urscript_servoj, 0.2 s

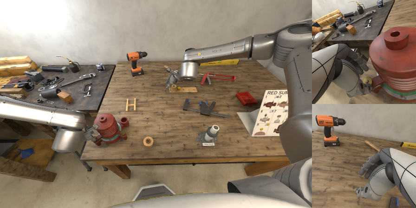R joints 89 58 -100 95 -127 40 -70, 710 -171 202, 15 39 -91, 93 -36 0, 31, tips 15 27 134, 25 74 136, 7 74 135, -11 43 71. L joints 83 67 -115 134 -150 76 -34, 453 297 106, 9 -13 -99, -79 -62 1, 33, tips 14 -25 135, 25 -74 135, 7 -74 135, -10 -43 71. Torso joints 893. Base. Camera 134 -10 689, 65 -9 -76, -14 -99 0
servoj([1.5542, 1.0180, -1.7520, 1.6617, -2.2247, 0.7058, -1.2181]) # right
rq_move(178) # right
set_thumb([0.015, 0.027, 0.134]) # right
set_index([0.025, 0.074, 0.136]) # right
set_middle([0.007, 0.074, 0.135]) # right
set_ring([-0.011, 0.043, 0.071]) # right
servoj([1.4566, 1.1733, -2.0158, 2.3455, -2.6183, 1.3260, -0.6010]) # left
rq_move(174) # left
set_thumb([0.014, -0.025, 0.135]) # left
set_index([0.025, -0.074, 0.135]) # left
set_middle([0.007, -0.074, 0.135]) # left
set_ring([-0.010, -0.043, 0.071]) # left
set_torso([0.893])
set_base([0.000, 0.000, 0.0000])

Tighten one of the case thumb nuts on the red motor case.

servoj([1.5544, 1.0188, -1.7514, 1.6644, -2.2267, 0.7073, -1.2161]) # right
set_thumb([0.015, 0.026, 0.134]) # right
set_index([0.026, 0.074, 0.136]) # right
set_middle([0.007, 0.075, 0.135]) # right
servoj([1.4406, 1.1619, -1.9758, 2.3339, -2.5249, 1.3822, -0.5255]) # left
rq_move(178) # left
set_thumb([0.015, -0.026, 0.135]) # left
set_base([0.000, 0.000, -0.0004])
